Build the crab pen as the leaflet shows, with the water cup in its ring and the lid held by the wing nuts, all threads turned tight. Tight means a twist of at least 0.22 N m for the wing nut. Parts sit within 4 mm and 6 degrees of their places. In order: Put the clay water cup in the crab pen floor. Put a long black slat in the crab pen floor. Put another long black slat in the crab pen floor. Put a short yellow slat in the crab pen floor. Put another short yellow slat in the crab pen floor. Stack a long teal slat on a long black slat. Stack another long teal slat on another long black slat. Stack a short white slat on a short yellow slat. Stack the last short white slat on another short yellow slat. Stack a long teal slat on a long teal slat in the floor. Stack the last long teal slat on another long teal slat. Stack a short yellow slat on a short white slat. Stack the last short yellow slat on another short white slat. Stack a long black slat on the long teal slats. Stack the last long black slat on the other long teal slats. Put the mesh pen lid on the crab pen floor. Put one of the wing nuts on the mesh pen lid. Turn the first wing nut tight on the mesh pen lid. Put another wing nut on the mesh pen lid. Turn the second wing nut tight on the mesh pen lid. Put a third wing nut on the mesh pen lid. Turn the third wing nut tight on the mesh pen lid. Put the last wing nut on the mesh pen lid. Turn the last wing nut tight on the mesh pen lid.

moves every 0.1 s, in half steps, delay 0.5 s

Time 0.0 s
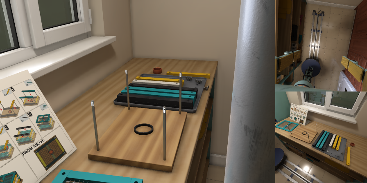C521 R663544401500600500594500465176e615374334

hold
B502500503
B506500509
B513500518
B520500528
B526500538
B532499546
B539497554
B545495561
B550493567
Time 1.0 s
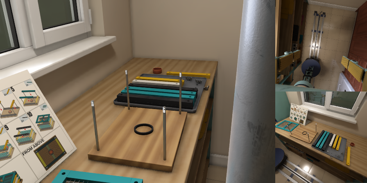C521 R659544408500600500595500469176e614374338

B554490573
B557485577
B559481580
B560478583
B560474585
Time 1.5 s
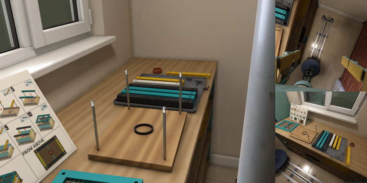C521 R636544441500600500599500487176e606374362

B558470584
B555467582
B551465581
B546464578
B541464573
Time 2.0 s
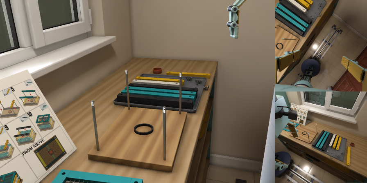C521 R598544483501600500599499516176e592374398

B536465567
B530467561
B524470554
B519474547
B515478538
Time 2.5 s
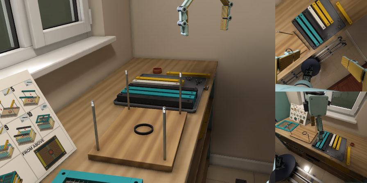C521 R559544510501600500589499545176e576374428

B511483529
B507489520
B504495510
hold
hold
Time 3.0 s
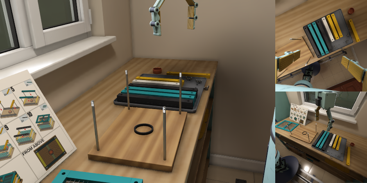C521 R532544520501600500578499563176e565374445

hold
hold
R499500503500500500460
R500500513500498500460
R499500532500496500460
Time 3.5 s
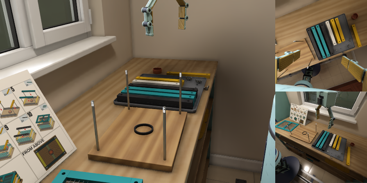C521 R527544520500600500575500566176e563374447

R499502562500492500500
R498506587500490500460
R499512605500488500460
R497518610500486500460
R496526608503486501460
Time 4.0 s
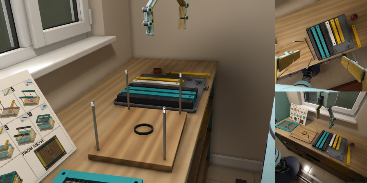C521 R527544522500600500575500566173e563375447

R497534606504486500460
R499540605504486500500
R498546603505486502500
R498554598505486502500
R496560595505486502500
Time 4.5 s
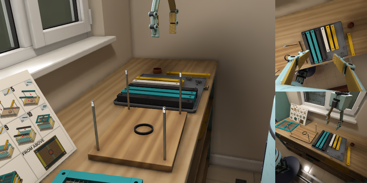C521 R526546547500600498567502574103e561384463

R498564594505488502500
R500568593507488501500
R498568590507486501500
R496568590505486502500
R499568591504486500500
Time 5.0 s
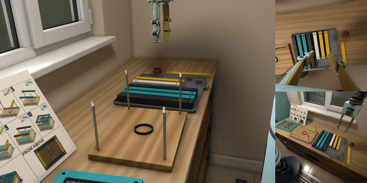C521 R526560576500600497556502583070e558407488

R499570591507488501500
R496570590507488501500
R498568590505486502500
R497568592505486502500
R498568590505486502500
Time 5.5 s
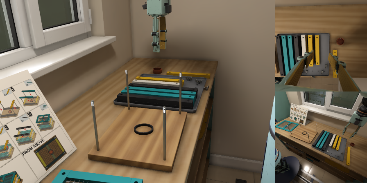C521 R525577600500600497545503589070e556431506

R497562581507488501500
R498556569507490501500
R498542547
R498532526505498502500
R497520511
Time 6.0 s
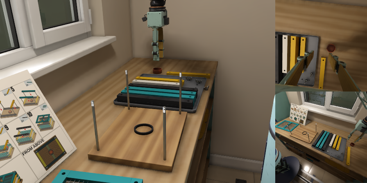C521 R525593621500600497535503594070e555456519

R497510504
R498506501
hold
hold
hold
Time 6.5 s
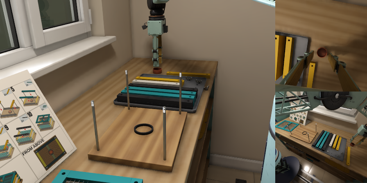C521 R525605633500600498529502596070e555483527

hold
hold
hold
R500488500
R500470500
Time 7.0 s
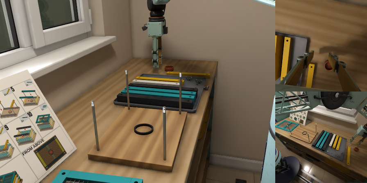C521 R524606634500600500529500596070e555482527

R500442500
R501418502
R500404500
R500398500
R499396498
R500396500
R500402500
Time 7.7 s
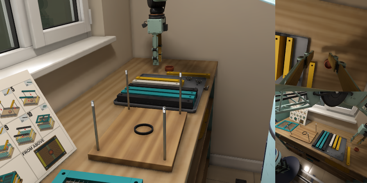C521 R524600634500600500529500596070e555478526

R500412500
R502436499
R502460499
R500484500
hold
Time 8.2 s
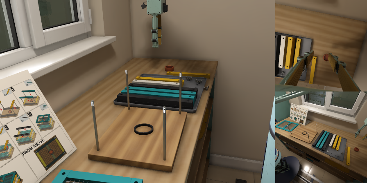C521 R524573634500600501529499596070e557464522

hold
hold
hold
B502494500
B506488500
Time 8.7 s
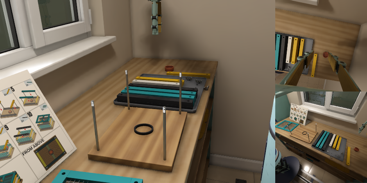C521 R524557634500600500529500596070e557460521

B509486500
R498502501500500500500
hold
hold
hold
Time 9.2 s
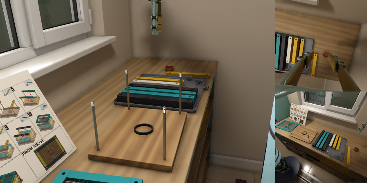C521 R525558635500600500529500596070e558460523

hold
hold
hold
hold
R510506502
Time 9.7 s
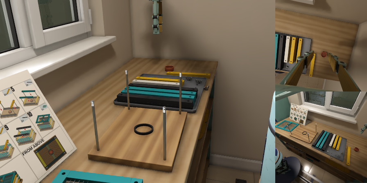C521 R526558638500600500529500596070e559460525

R521514505
R532534508
R536554508
R533570507
R529572507
R525574505
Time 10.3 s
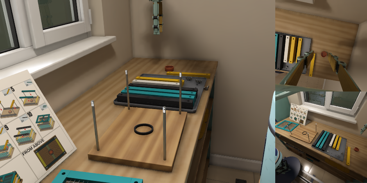C521 R528559639500600500529500596070e560460525

R523578506
R523584506
R525592505
R523588506
R520570508
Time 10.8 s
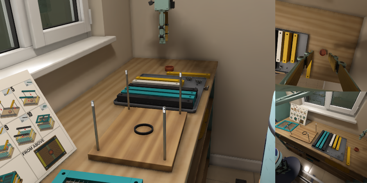C521 R536574640500600500529500596070e563465528

R512548505
R505530502
R502516499
R500510500
hold
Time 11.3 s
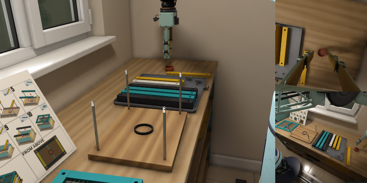C521 R542597642500600499529501596070e566475532

hold
R500500500
hold
hold
hold
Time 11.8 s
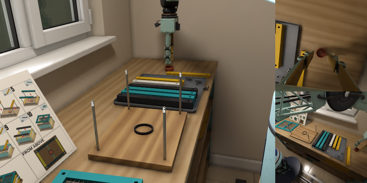C521 R543603642500600500529500596070e567479533

hold
R500512500
R502526499
R502538499
R500536500
R500532500
R500528500
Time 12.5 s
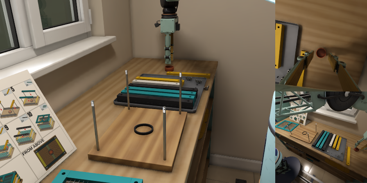C521 R543603642500600500529500596070e567479533

R500516500
R499506503
hold
R500500500
R500500500500500500482
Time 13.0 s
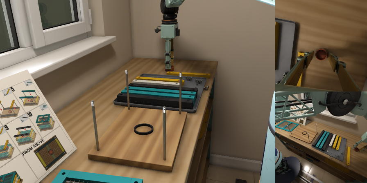C521 R543613642500600500529500596070e567485534

hold
hold
hold
hold
hold
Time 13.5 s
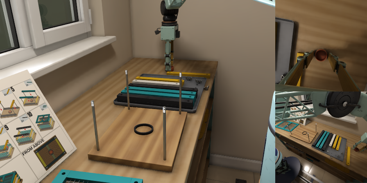C521 R543613642500600500529500596070e567486534

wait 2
R500488500
R500472500
R500444500
R500424500
R501410497
R501404497
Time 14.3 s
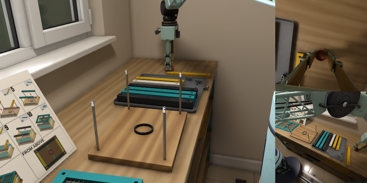C521 R543614642500600500529500596054e567486535

R500400500
R500398500
R500400500
R500402500
R500408500
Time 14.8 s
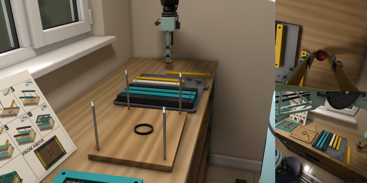C521 R543598642500600501529499596054e567476532

R500418500
R500438500
R500462500
R500488500
R500498500
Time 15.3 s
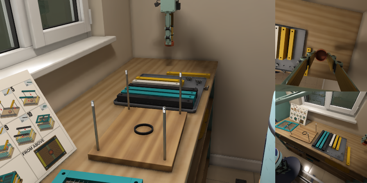C521 R543572642500600501529499596054e568462528

hold
hold
B499501500
B496507500
B490519500
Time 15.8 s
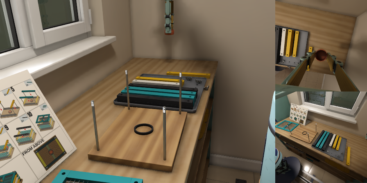C521 R543558642500600500529500596054e568459527

B482532500
B475543501
B472550501
B471552501
B472550500
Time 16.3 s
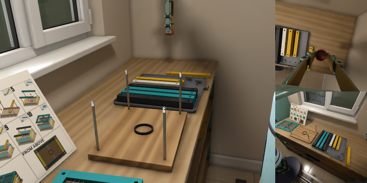C521 R543558640500600500529500596054e568459526

B476544500
B481534500
B488521501
B495508500
hold
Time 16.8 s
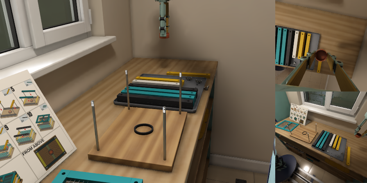C521 R533558614500600500529500596054e559460503

hold
hold
hold
hold
R496500484
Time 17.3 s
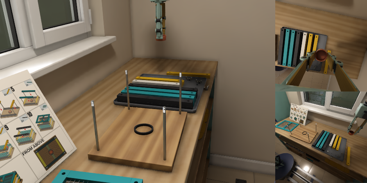C521 R527558600500600501529499596054e553458485

R493500465
R489496440
R486496422
R482496403
R480496393
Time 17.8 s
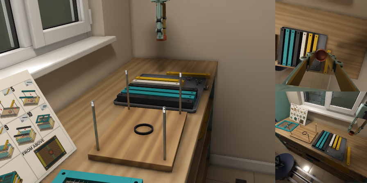C521 R528558600500600500529500596054e553457485

R479500387
R478504385
R479506387
R479508387
R479512387
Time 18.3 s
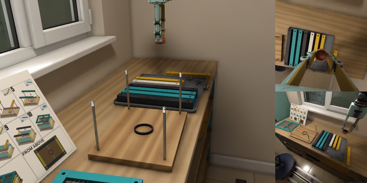C521 R524558578500600502529498596054e551430471

R479516387
R477518388
R479520389
R478522390
R478524390
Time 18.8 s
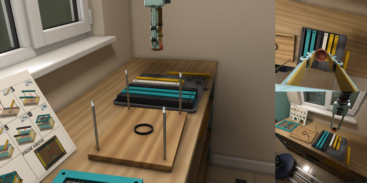C521 R518560548500600503529498596054e548409454

R478524390
R480524390
R479524391
R479524391
R478524390
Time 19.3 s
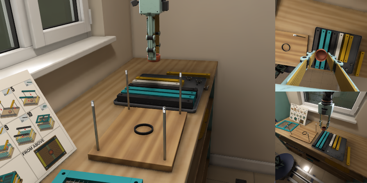C521 R513565521500600502529498596054e545399443

R478524390
R478524390
R478524390
R478524394
R480522402
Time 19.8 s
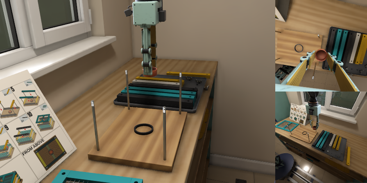C521 R507572492500600502529498596054e539391431

R486516422
R490512447
R494508472
R495504487
R497502495
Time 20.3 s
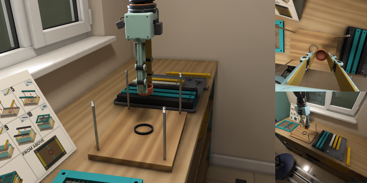C521 R501579461500600502529498596054e529387419

R498500496
hold
R500500500498500501500
hold
hold
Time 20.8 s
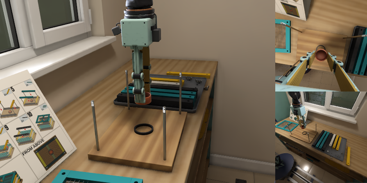C521 R500580452500600501529499596054e526386416

hold
R500512500
R498530501
R498558501
R500578500
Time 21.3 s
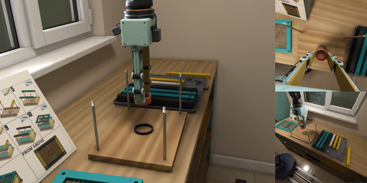C521 R500581452500600500529500596054e526387417

R500588500
R498584501503500501500
R500562500
R500538500
R502516499
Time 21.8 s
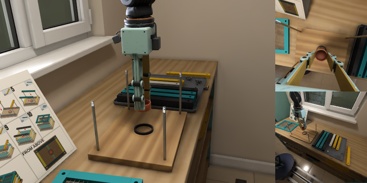C521 R499591452500600499529501596054e521394424

R500506500
hold
hold
hold
R500502500
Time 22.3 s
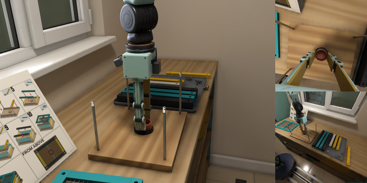C521 R499606452500600500529500596054e514405433

R500504500
R500508500
R500508500
R500510500
R500510500
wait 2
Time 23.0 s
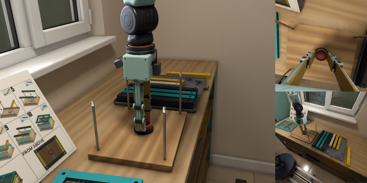C521 R499607452500600501529500596054e513406433

hold
hold
hold
hold
hold
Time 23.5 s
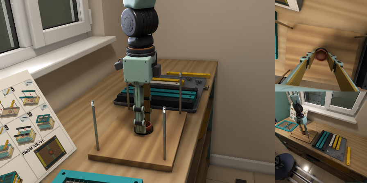C521 R499608452500600501530500596054e513408434

R500502500
hold
R503502501
R502502499
R501502497
hold
R496502497
hold
R496502502
R497502504
hold
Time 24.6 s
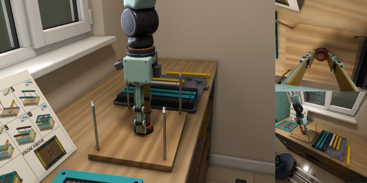C521 R499608452500600500529500596054e513408435

R497502504
R500502504
R501502506500500500500
hold
R502502504
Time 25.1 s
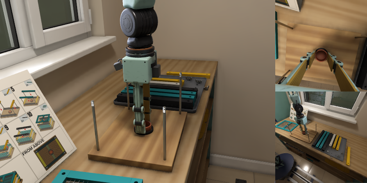C521 R499608452500600500529500596054e512408434

R504502503
R505502502
hold
R504500500
R505502497
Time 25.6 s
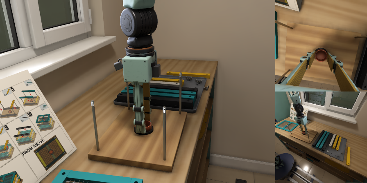C521 R499608453500600500529500596054e513408435

R504502498
R501502497499498498500
R499502498
R497502499502498499500
hold
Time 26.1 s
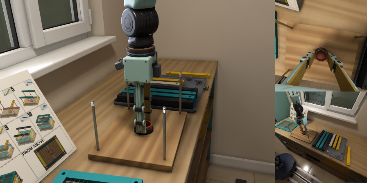C521 R500608453500600500529500596054e513408435

R498502501500498500500
hold
R500502500500498500500
hold
R501502497500498500500
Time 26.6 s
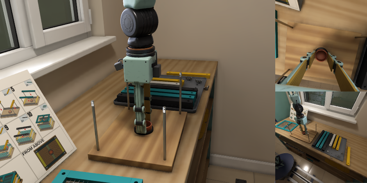C521 R500608452500600501528499596054e513408435

R498502496
R497502495
hold
R498502496
R497502499
